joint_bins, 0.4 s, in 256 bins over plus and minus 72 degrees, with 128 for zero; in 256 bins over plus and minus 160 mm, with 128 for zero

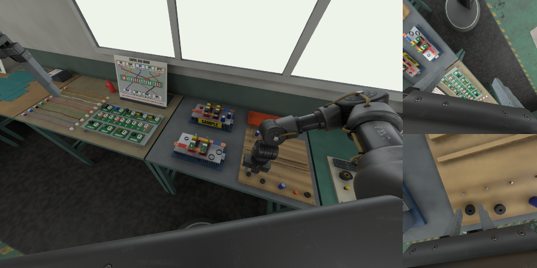R joints 80 44 -120 120 -60 -25 8, 367 -295 864, 0 0 -100, -44 -90 0, 36. L joints 161 37 -131 115 -79 51 165, 400 320 1362, 0 0 -100, -22 98 0, 110. Torso joints 844. Base. Camera 124 -11 1533, 61 -8 -79, -14 -99 0

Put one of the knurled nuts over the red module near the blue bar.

126 128 128 126 129 127 126 83 128 128 128 128 128 128 128 255 128 128 128 128
